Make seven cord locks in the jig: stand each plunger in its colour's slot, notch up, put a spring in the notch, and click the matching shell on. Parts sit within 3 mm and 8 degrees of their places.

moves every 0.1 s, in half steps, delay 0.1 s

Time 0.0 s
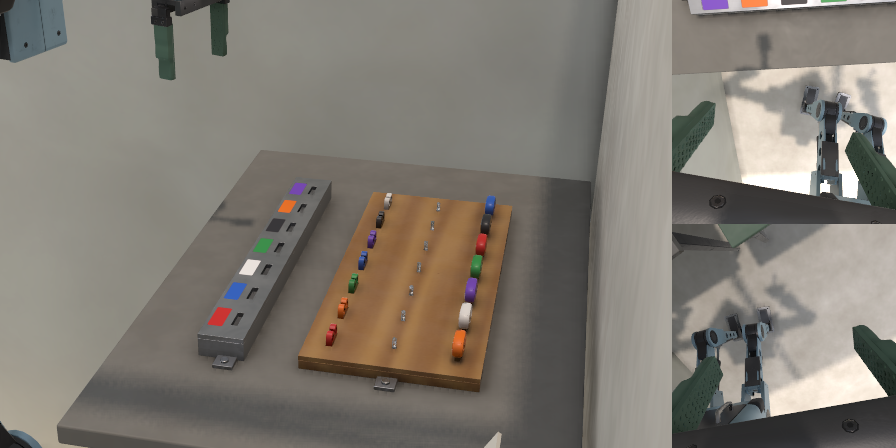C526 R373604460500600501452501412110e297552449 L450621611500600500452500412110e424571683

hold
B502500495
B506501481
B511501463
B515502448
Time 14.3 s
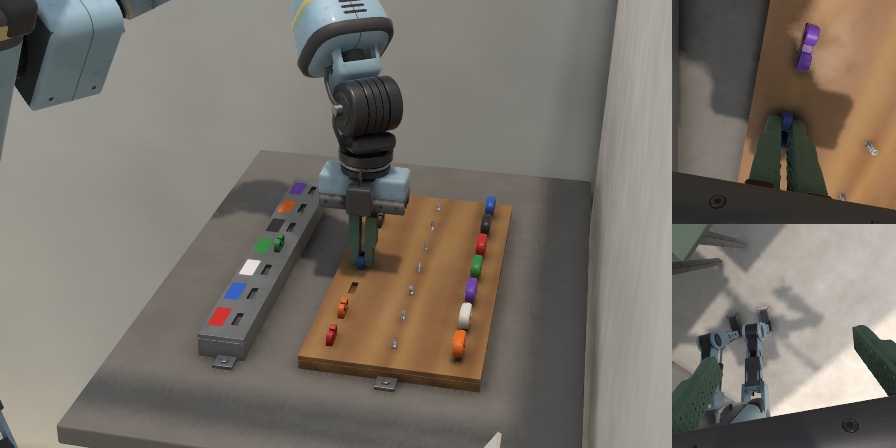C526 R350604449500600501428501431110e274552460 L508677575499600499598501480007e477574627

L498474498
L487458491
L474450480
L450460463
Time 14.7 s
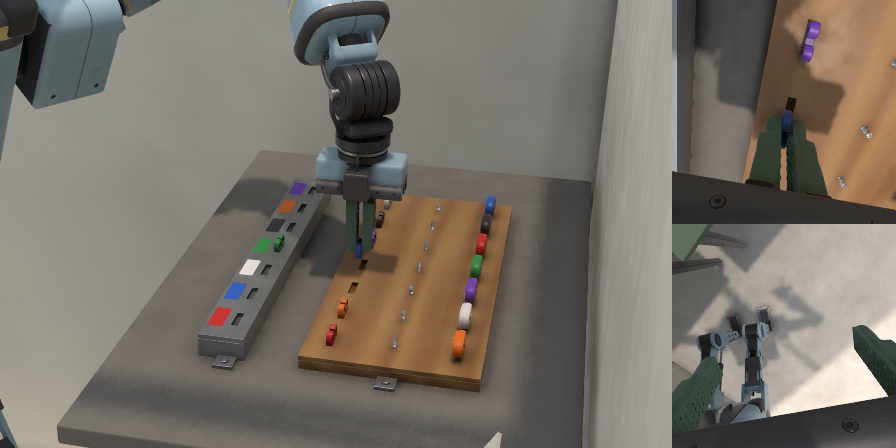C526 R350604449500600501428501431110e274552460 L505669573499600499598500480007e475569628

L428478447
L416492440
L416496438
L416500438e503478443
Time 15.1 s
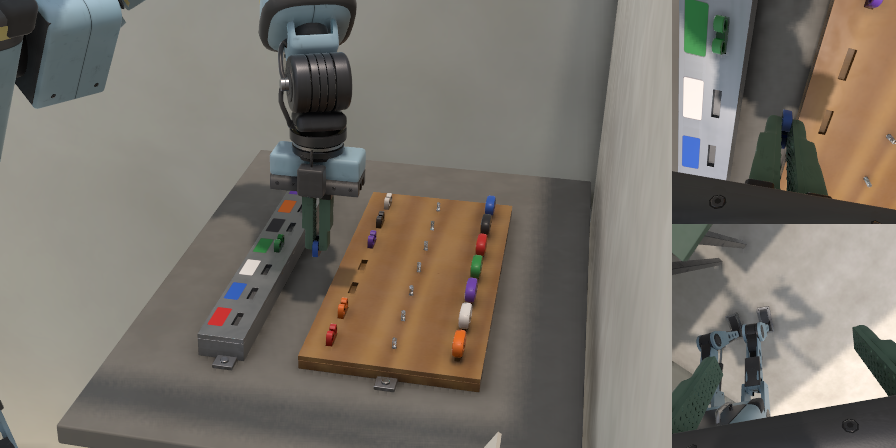C526 R350604449500600501428501431110e274552460 L486666560500600500598500480007e474562619

L418502440e509494451
L433512452e517514464
L453520466e522528478
L474522482e521532492
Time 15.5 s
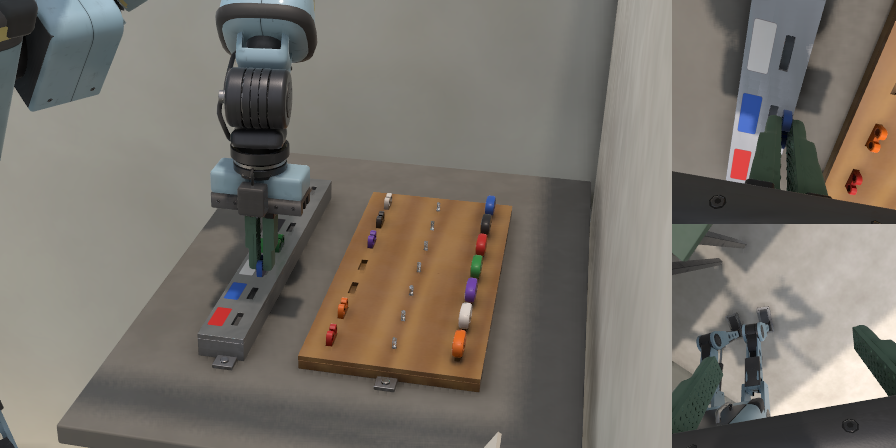C526 R350604449500600501428501431110e274553460 L474668551500600501598501480007e477563610

L493518493e514524501
L500512500e508514503
L500506502
hold
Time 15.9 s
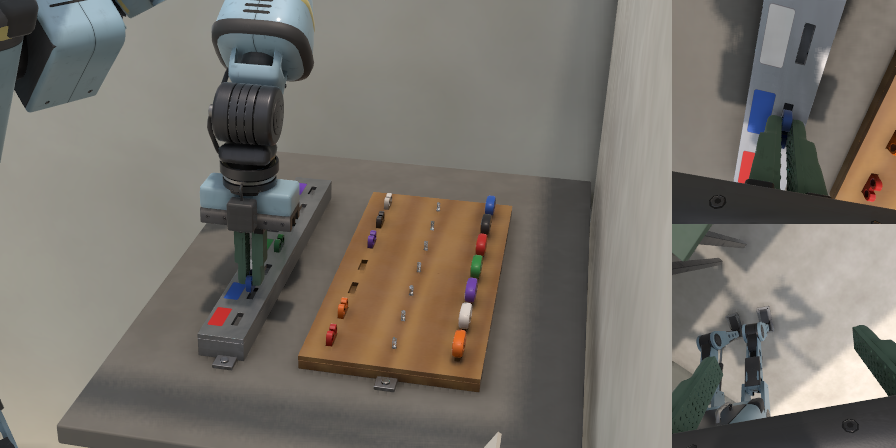C526 R350604449501600500428501431110e274552460 L473671551499600500598501480007e479567610

hold
hold
L502504500
L502508500
L500510500
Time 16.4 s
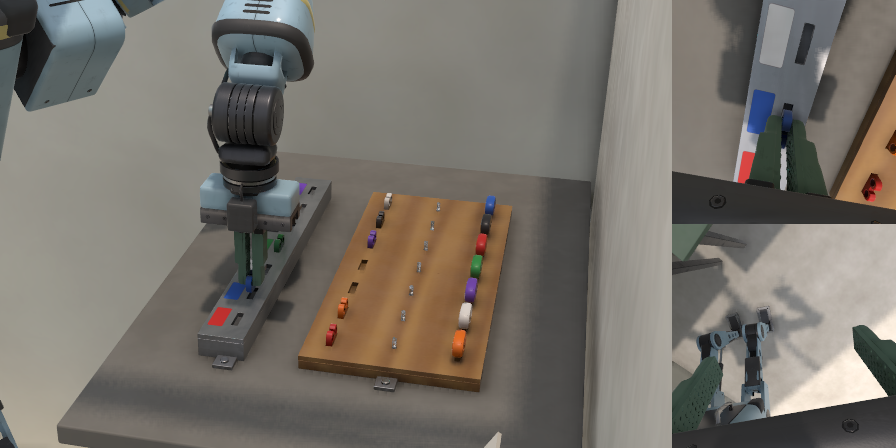C526 R350604449500600501428501431110e274552460 L473671551499600500598501480007e479567609

L500510500
L500510500
L500510500
hold
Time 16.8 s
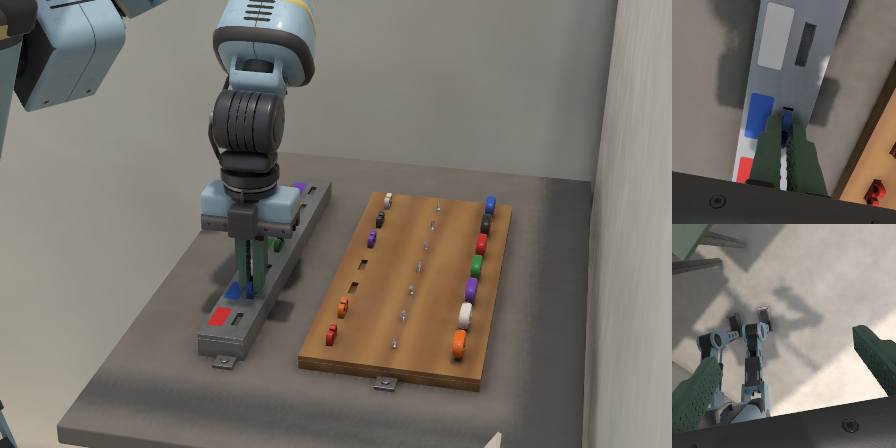C526 R350604449500600501428501431110e274552460 L473674551499600500598501480007e480568608

hold
L500500500
hold
L500500500500500500513
hold
